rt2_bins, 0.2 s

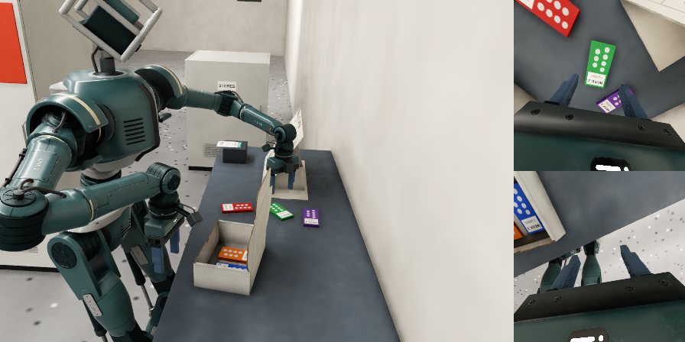R 293 -237 164, 0 0 -100, 0 -100 0, 72. L 458 347 103, 0 0 -100, 69 73 0, 72. Base. Camera 679 -975 753, -21 89 -40, 97 25 4

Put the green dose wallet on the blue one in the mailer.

0 128 128 128 128 128 128 88 126 128 93 128 128 128 88 128 128 128
